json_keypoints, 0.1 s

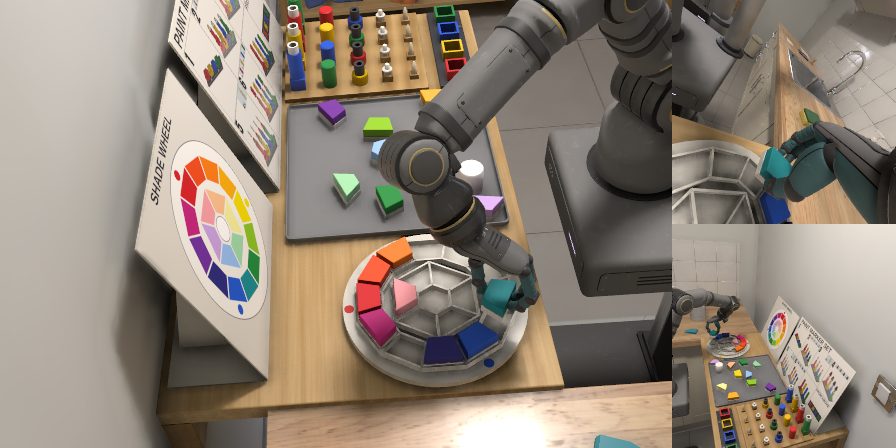R 322 296 80, 0 0 -100, -87 49 0, 27, tips 12 18 104, 17 57 105, 3 58 105. Base. Camera 468 880 865, 5 -67 -74, -100 2 -8
{"arm": {"points": [321.8, 296.4, 199.7, 342.0, 284.8, 79.7, 301.3, 307.8, 79.7], "thumb": [12.0, 18.4, 104.4], "index": [17.4, 57.2, 105.2], "middle": [3.1, 58.2, 105.1]}, "base": [0.0, 0.0, 0.000]}

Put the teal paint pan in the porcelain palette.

{"arm": {"points": [321.9, 296.6, 184.8, 335.6, 289.2, 64.8, 308.4, 304.6, 64.8], "thumb": [14.0, 37.4, 99.4], "index": [17.4, 45.2, 101.7], "middle": [4.1, 52.3, 103.1]}}
